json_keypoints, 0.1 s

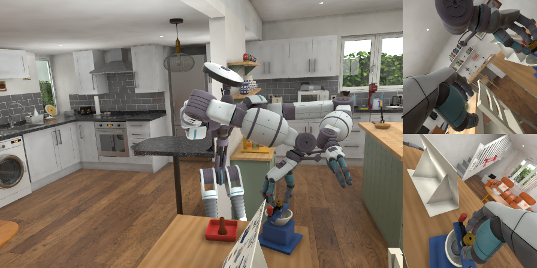R 723 27 180, 0 0 -100, 2 -100 0, 39, tips 21 28 153, 34 87 154, 9 88 154. L 744 299 229, 57 7 -82, -75 44 -49, 45, tips 22 -25 153, 34 -91 154, 9 -91 155. Base. Camera 1728 -460 691, -96 18 -20, 19 98 -5
{"right": {"points": [723.3, 27.1, 299.8, 722.1, 56.6, 179.8, 723.4, -2.1, 179.8], "thumb": [21.2, 28.4, 153.1], "index": [34.0, 87.2, 154.3], "middle": [9.4, 87.6, 154.3]}, "left": {"points": [675.5, 290.5, 326.6, 719.6, 313.5, 212.7, 768.7, 284.8, 244.5], "thumb": [21.6, -25.1, 153.2], "index": [33.7, -90.7, 154.4], "middle": [9.5, -90.6, 154.5]}, "base": [0.0, 0.0, 0.000]}

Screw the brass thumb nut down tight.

{"right": {"points": [722.2, 26.1, 300.6, 708.5, 51.7, 180.6, 737.1, 0.6, 180.6], "thumb": [21.2, 27.8, 152.9], "index": [34.0, 87.1, 154.3]}, "left": {"points": [675.5, 290.0, 327.0, 719.4, 313.3, 212.9, 768.9, 284.4, 245.0], "thumb": [21.7, -24.9, 153.2], "index": [33.7, -90.6, 154.4], "middle": [9.5, -90.5, 154.5]}, "base": [0.0, -0.1, 0.000]}
